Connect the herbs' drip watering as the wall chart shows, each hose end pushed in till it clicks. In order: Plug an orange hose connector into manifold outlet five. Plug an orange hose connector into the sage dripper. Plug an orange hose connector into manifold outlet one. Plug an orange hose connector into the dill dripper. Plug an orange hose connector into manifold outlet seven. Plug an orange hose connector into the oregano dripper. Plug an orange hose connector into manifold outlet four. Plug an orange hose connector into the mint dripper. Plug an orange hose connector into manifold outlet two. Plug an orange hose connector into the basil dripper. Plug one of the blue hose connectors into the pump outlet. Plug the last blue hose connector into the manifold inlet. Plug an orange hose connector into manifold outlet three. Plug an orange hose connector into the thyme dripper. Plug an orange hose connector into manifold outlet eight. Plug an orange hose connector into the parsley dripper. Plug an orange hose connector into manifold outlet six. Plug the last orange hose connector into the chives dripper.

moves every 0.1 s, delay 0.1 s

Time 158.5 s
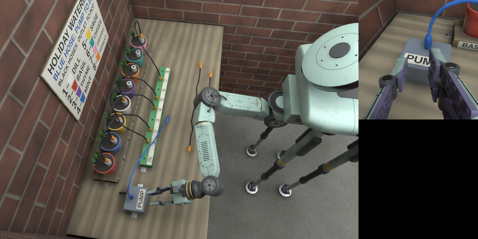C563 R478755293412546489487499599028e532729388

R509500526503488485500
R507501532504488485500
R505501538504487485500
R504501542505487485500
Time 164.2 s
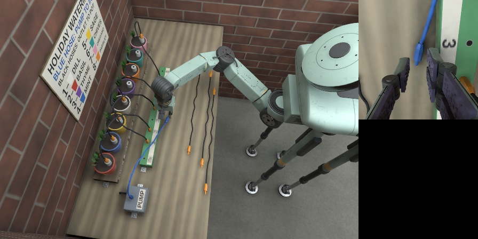C563 R487766392502600504402501518023e552729446

hold
hold
hold
R499500501
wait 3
R501506500
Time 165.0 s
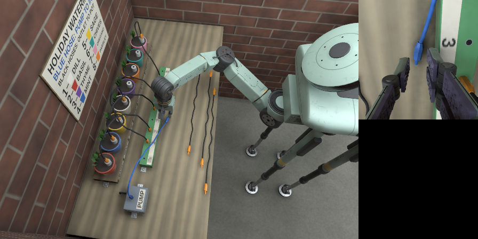C563 R487766392502600504402501518023e552730446

R501511500
R501513500
R501513499
R500514500
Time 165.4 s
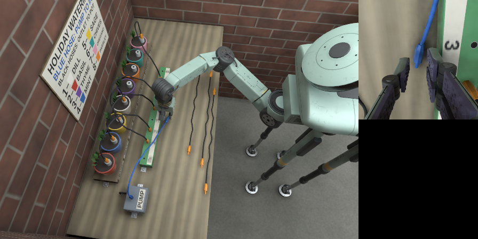C563 R487771392502600504402501518023e553732447

R500513500
R500513499
R500512497
R499509494
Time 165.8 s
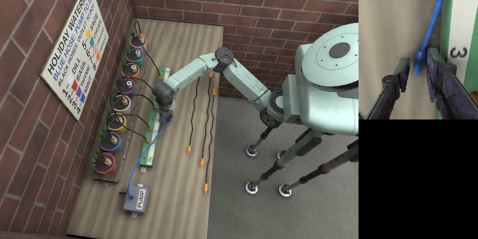C563 R487776392502600504402501518023e552734448

R499505491
hold
R500500498
R500500500
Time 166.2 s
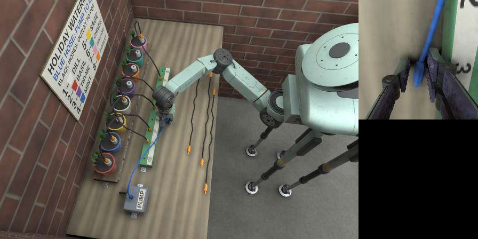C563 R487778389502600504402501518023e551735447

R500500500500500500477
hold
R500500500
hold
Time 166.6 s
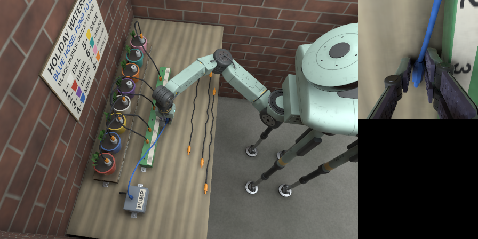C563 R487778389502600504402501518015e551735447

hold
hold
hold
hold
